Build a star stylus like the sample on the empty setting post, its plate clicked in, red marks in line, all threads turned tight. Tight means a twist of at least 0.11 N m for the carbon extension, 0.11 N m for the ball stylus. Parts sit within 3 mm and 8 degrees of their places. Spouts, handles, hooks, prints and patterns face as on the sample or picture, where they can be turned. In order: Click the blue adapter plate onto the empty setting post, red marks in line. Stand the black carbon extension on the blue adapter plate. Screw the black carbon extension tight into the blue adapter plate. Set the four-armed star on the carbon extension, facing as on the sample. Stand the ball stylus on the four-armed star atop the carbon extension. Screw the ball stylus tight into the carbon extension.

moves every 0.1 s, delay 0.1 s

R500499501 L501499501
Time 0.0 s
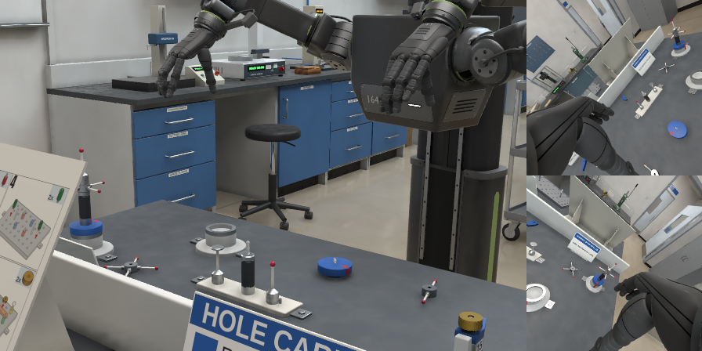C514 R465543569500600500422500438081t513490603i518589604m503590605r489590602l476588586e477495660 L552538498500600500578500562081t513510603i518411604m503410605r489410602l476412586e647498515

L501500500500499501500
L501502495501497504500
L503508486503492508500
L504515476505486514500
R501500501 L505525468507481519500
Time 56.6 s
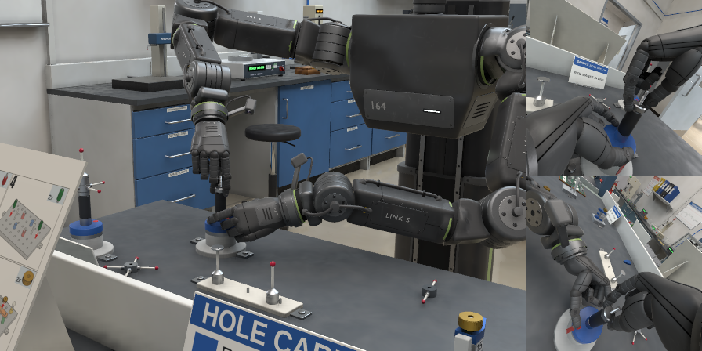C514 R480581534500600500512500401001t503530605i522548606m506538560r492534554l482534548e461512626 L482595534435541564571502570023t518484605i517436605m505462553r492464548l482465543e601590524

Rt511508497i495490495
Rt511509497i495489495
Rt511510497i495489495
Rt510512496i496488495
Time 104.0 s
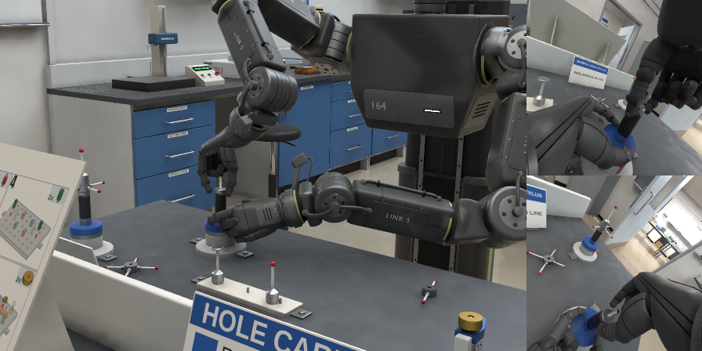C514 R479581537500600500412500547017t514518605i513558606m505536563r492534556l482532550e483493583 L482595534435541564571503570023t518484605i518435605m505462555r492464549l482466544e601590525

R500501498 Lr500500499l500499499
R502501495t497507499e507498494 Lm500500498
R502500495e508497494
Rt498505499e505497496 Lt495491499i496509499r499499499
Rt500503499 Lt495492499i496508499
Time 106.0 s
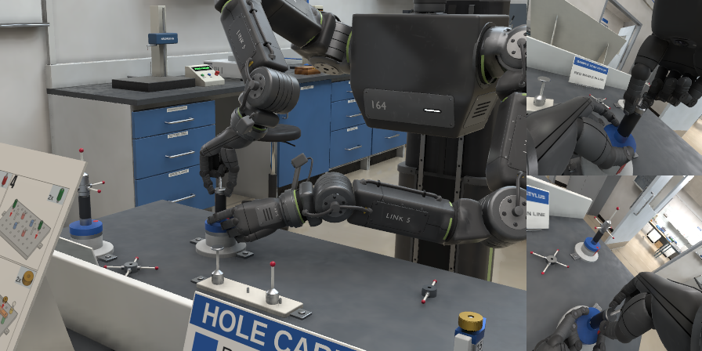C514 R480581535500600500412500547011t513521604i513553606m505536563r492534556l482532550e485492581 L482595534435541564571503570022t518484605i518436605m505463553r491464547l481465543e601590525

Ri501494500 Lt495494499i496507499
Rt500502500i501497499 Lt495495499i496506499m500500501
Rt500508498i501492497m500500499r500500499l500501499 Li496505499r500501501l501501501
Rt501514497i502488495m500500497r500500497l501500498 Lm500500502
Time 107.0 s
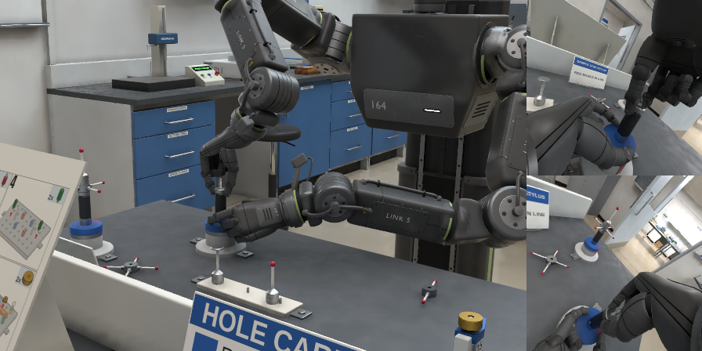C514 R480581535500600500412500547008t513523604i513550605m505537558r492534552l483533547e485492581 L482595534435541564571503570022t518484604i518436606m505463554r491464548l482465543e601590525

Ri503485494m500500497r500500498l500500498 Lt495491499i496508499r500500499
Lt495493499i496507499
hold
Rm500500498r500501498l500501499 Lt495494499i496506499m500500501r500500501
Lt495495499i496505499l500500501
Lm500500502
Lr500501501l501501501
Lt495493499i496508499
Lt495490498i496510498m500500499
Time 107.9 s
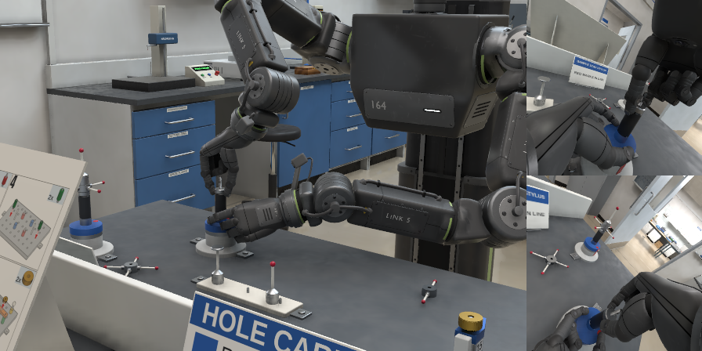C514 R480581535500600500412500547008t513523604i514550605m506537553r492534548l482534544e485492581 L482595534435541564571503570022t518484604i518435605m505463554r492464548l482465544e601590525

Lt495489498i496511498r500499499l500499499
hold
Rt503515495m500501499r500501499l500501499 Lm500500499
hold
Rt501511497i501490496m500500501r500500501l500500501
Rt499497500i500503500m500499502r500499502l500499502
Rt499495500i501505500m500499503r500499503l500499503
Rt495496500i504503500m500499503
Rt491500500i508500500r500500502
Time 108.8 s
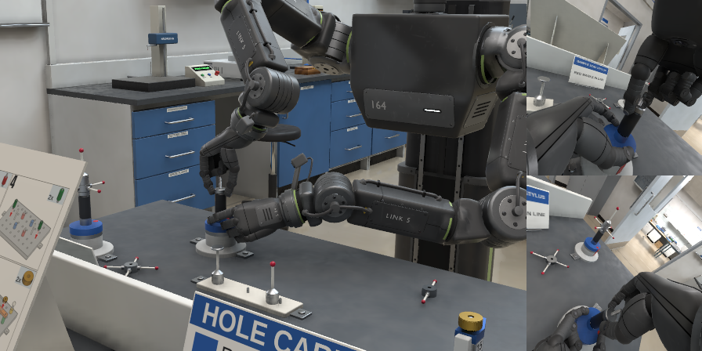C514 R480581535500600500412500547012t512520604i515553605m506537555r492534550l482533545e485492581 L482595534435541564571502570022t518484605i518436605m505463553r492464548l482465543e601590525

Rt489504500i511496500m500500502l501500501
Rt492506500i508494500r500500502l501500501
Rt499508500i502492499m500500501
Rt507512499i495487497m500500501l500500501
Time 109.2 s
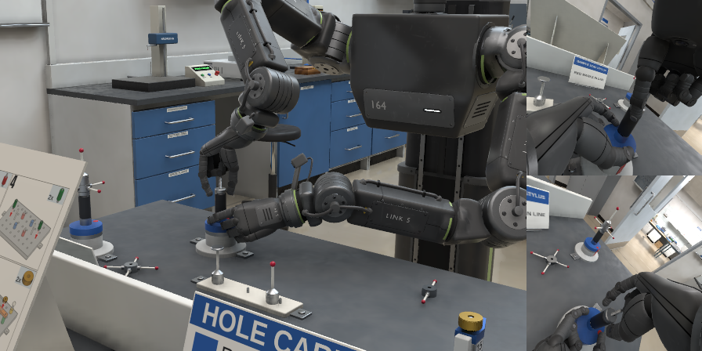C514 R480581535500600500412500547007t501523604i526549606m506536557r492534552l482533547e485492581 L482595534435541564571503570022t518484605i518436605m505463553r492464548l482465543e601590525

Rt511515498i491484495m500500501
Rt513511499i493488496
Ri494489495m500500501
Rt513512497i496489494r500499501l500499501
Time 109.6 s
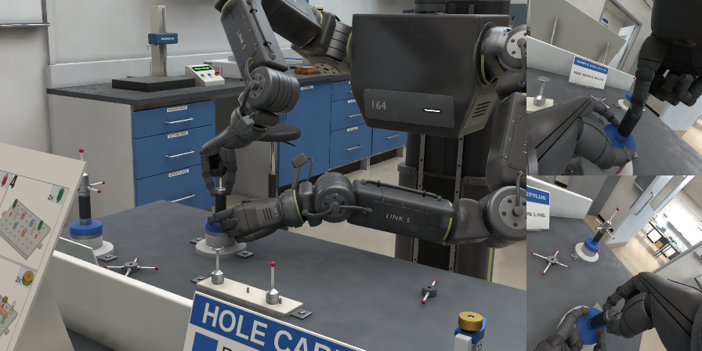C514 R480581535500600500412500547002t503526605i521545606m506536558r492534553l482533547e485492581 L482595534435541564571502570022t518484605i518436605m505463553r492464548l482465543e601590525

hold
Rt514514496i496488494
Rt514514495
Rt514515495i496487494
hold
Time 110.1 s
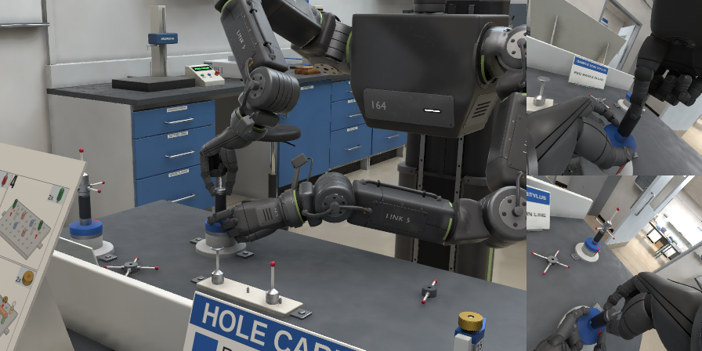C514 R480581535500600500412500547003t504526604i520545605m506536559r492533554l482532548e485492581 L482595534435541564571503570022t518484605i518436605m505463553r492464548l482465543e601590525

hold
Rt511498501i494503500
Rt511495501i494506500
Rt511494501i495507500
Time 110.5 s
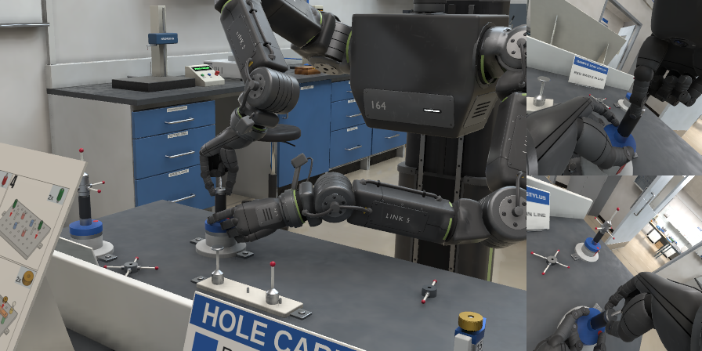C514 R479581535500600500412500547005t505524604i518547606m506536559r492533554l482532548e485492581 L482595534435541564571502570022t518484605i518436605m505463553r492464548l482465543e601590525

Rt503497500i500504500
Rt493499500i506501500
Rt487503500i511497500
Rt487505500i511494500
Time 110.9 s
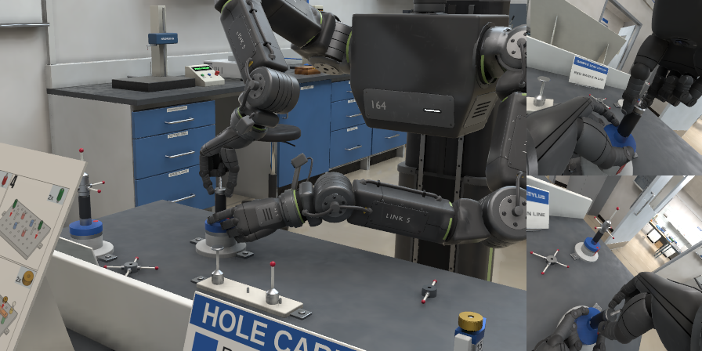C514 R480581535500600500412500547014t512519605i515554606m506536559r492533554l482532548e485492581 L482595534435541564571502570022t518484605i518436605m505463553r492464548l482465543e601590525

Rt494507499i506493499
Rt503511499i498489498
Rt511515498i493485495
Rt512515497i492485494
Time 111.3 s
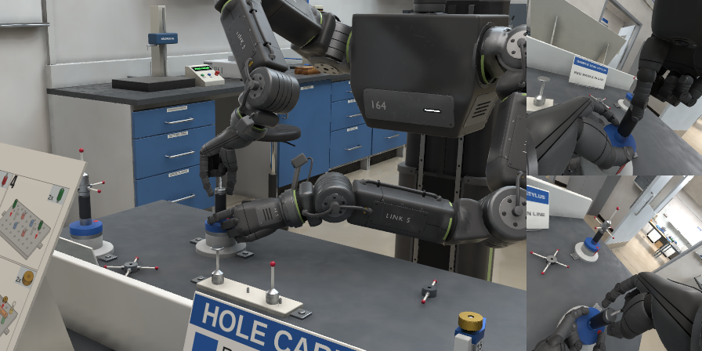C514 R480581535500600500412500547004t502525604i525546605m506536559r492533554l482532548e485492581 L482595534435541564571502570022t518484605i518436605m505463553r492464548l482465543e601590525

Rt513511498i494489495
hold
Rt513512497
Rt513513496i495488494
Rt513514495i494488493
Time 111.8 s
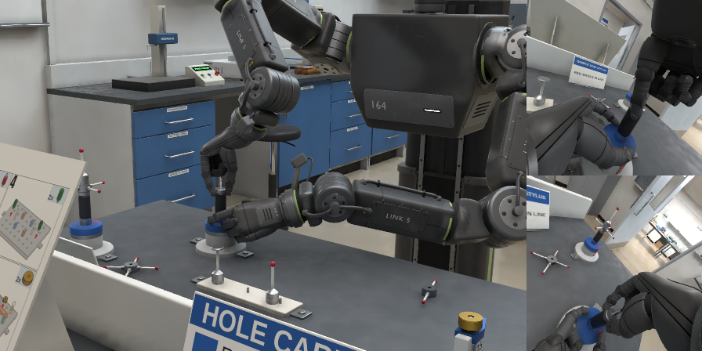C514 R480581535500600500412500547002t504526605i522545605m506536559r492533554l482532548e485492581 L482595534435541564571503570022t518484605i518436605m505463553r492464548l482465543e601590525

Rt514514495
Rt514515495
Ri501485494
hold
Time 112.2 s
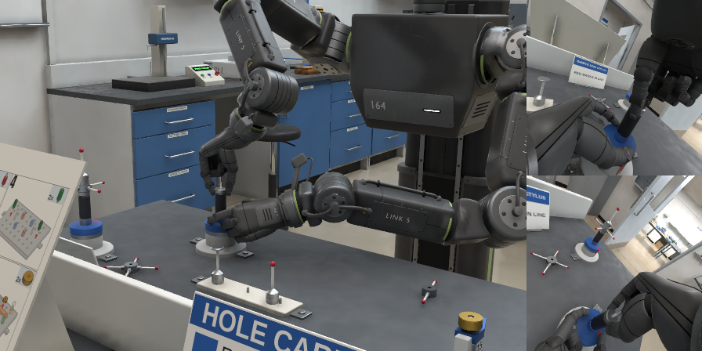C514 R479581535500600500412500547006t504523604i513547605m506536559r492533554l482532548e485492581 L482595534435541564571502570023t518484605i518436605m505463553r492464548l482465543e601590525

R501500501t511511498i502491497
Rt511501500i500501500
Rt510495500i499506500
hold
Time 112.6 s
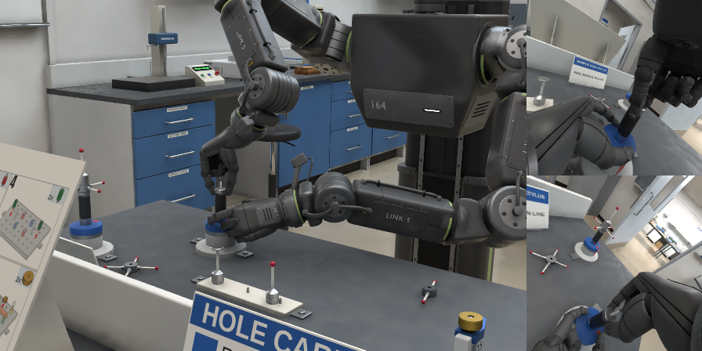C514 R480581536500600500412500547008t508522604i514550606m506536559r492533554l482532548e485492581 L482595534435541564571503570022t518484605i518435605m505463553r492464548l482465543e601590525

Rt504497500
Rt500498500i501502500
Rt498499500i502501500
Rt500501500i499500500
Rt500502500i499501500m500500502r500500501l500500501
Rt500503500i499503500
Rt499502500
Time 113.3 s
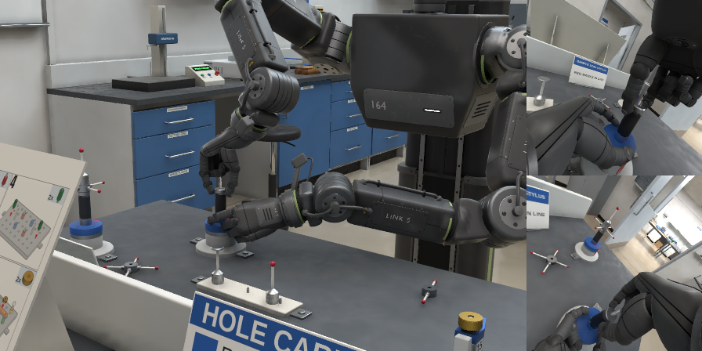C514 R480581535500600500412500547014t514519604i513555605m506536559r492533554l482532549e485492581 L482595534435541564571503570022t518484605i518435605m505463553r492464548l482465543e601590525

R499494501t499496500i500507500m500500502r500501501l500501501e504494501 L499507502t495491498i497510499
R499483501t499489500i500512500e509483504 L499502502t495496499i497506499m500501504r500500501l500500501
R497474499500497500500t500487500i500514500e511477507 L499496502t495502500i497500500m500502507r500501504l500501503
R493470496500491500500i500510500e507479511 L499491502t495504500i497498500m500500506r500502507l501502504
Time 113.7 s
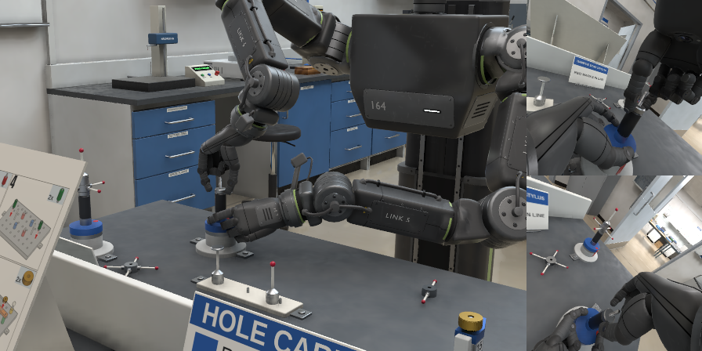C514 R479579535500600500412500547020t513517604i513562605m506536562r492534555l482533550e486490582 L482595534435541564571502570022t518484604i518436605m505463554r492464548l482465543e601590525

R488478492500486500500e500488511 L504489497t495504500i497497501m500500505l500501503
R483490488500481500500t500498500e495498508 L513489487t496504500i497497500m500499504
R480503485500479500500 L524490475t499501500i498499500r500500502l500500501
R479511483500478500500 L534490465l500500501
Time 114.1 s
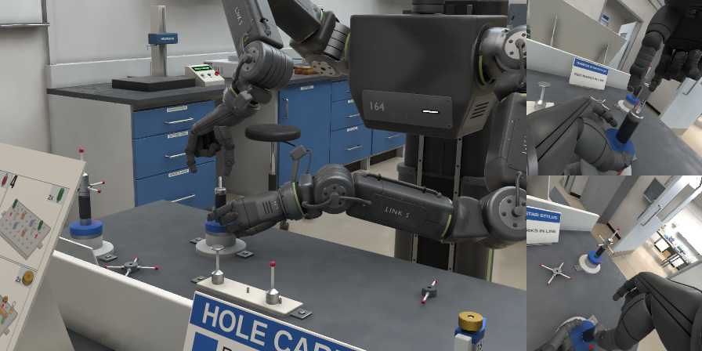C514 R475571532500600500406500534034t513508604i513572605m506536562r492534555l482533550e487484586 L483592533436542564571500570027t512488604i514433606m505464561r492466554l482466547e601590523

R479514483499478500500e485517502 L539485459l500500501
R479516484499478501500e483520503 L541478458501499500500l500500501
R479517485499478501500e480524505 L543475458500495499500l501501502
R479518485499478500500e479527506 L545478458499489498500
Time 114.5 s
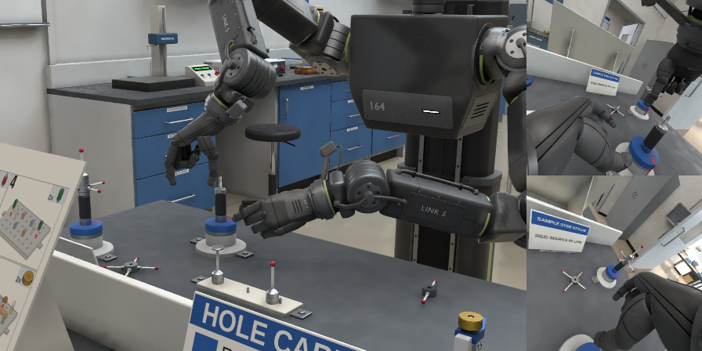C514 R468576526501600500400501508034t513507604i513572605m506536562r492534555l482533550e483489587 L495587519436542564571500571027t512488604i513433605m505463563r492466555l482466548e614585513

R479518485499478500500e478530508 L547483457499484497500l500500501
R479518485499478500500e479531509 L548488457499482497500l500500501
R479518485499478501500e481532509 L548490456499481496500
R479518485499478501500e483532508 L548491457498480496500
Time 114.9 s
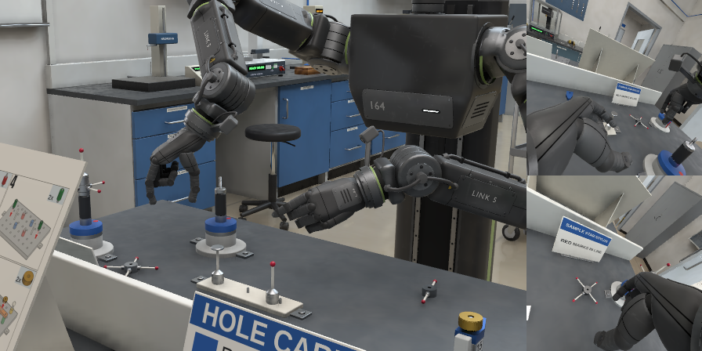C514 R460582520501600500402501481034t513507604i513572605m506536562r492534555l482533550e475498590 L511581503428545553558499581027t512488604i513433605m505463563r492466556l482467550e629582510

R479519485499479500500e485533508 L549492456498480496500
R479519485499479500500e487533507 L549492456498480496500
R479519485499478500500e489533506 L548493456499480497500
R479520485499478500500e491534505 L547493457499480497500
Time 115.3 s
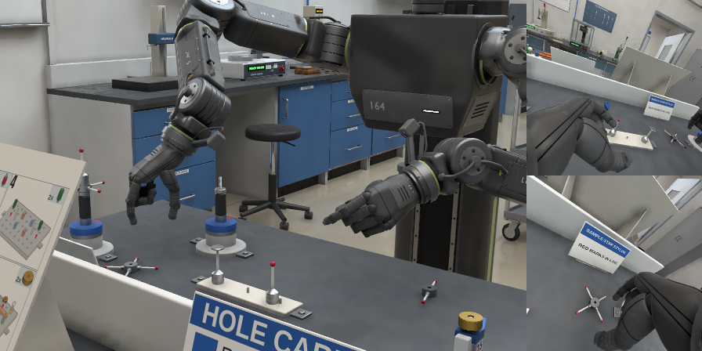C514 R453588514501600501410501456034t513507604i513572605m506536562r492534555l482533550e470509592 L528578487420550534538498593027t512488604i513433605m505463563r492466556l482467550e643579512

R482521487499480500500e494532503 L545494460499481497500
R484521490499485500500e496532501 L540494464498483497500
R489517494499490501500e498525500 L534495470498485497500
Re499515501 L527496476499488497500
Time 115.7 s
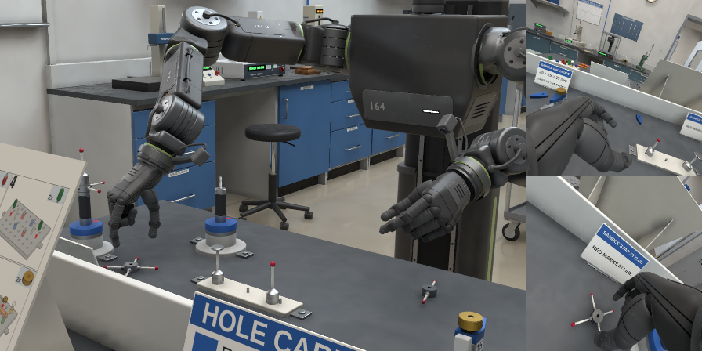C514 R446595509501600501424501436034t513507604i513572605m506536562r492534555l482533550e467520594 L544576472416553514516498599027t512488604i513433605m505463563r492466556l482467550e653575513

R498504500499498500500 L518497484499492498500
L510499492
L504499497
R501500501
